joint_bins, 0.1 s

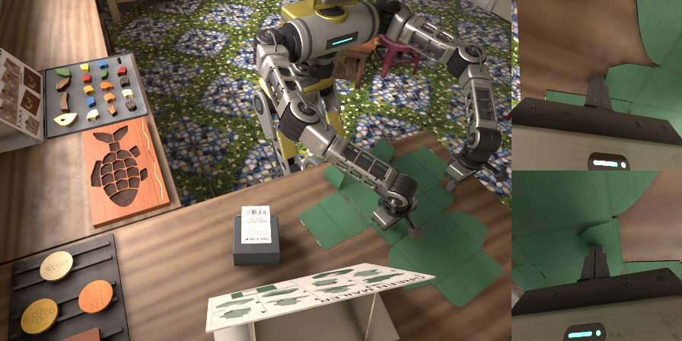R joints 86 17 -105 50 112 -69 24, 582 -111 20, -2 25 -97, 6 -97 -25, 0. L joints 83 21 -97 59 -91 78 -138, 564 152 12, 0 0 -100, 7 -100 0, 0. Torso joints 283. Base. Camera 853 -690 867, -57 30 -77, 46 89 0

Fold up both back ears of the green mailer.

128 128 128 128 128 128 128 12 128 128 128 129 128 128 129 0 128 128 128 128
